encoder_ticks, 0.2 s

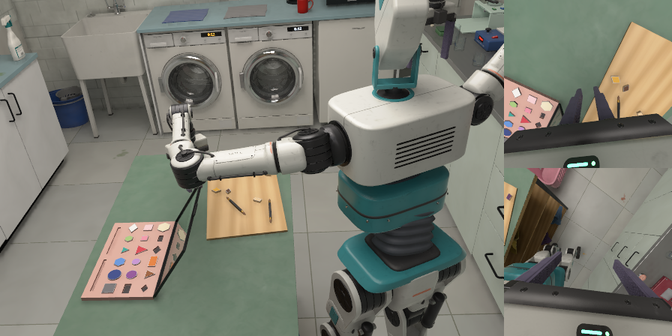R joints -2 131 36 106 -40 102 -144, 315 -308 391, 0 0 -100, 0 -100 0, 128. L joints 70 66 -68 82 82 -98 27, 459 467 73, -9 2 -100, 21 -98 -4, 28. Torso joints 396. Base. Camera -816 691 963, 79 -27 -55, -37 -92 -8
2025,3536,2455,3256,1587,3214,413,128,2846,2800,1277,2982,2980,932,2351,28,396,0,0,2048

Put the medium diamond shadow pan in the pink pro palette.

2025,3535,2455,3256,1587,3214,412,128,2827,2767,1288,3028,2968,965,2517,28,396,0,0,2048
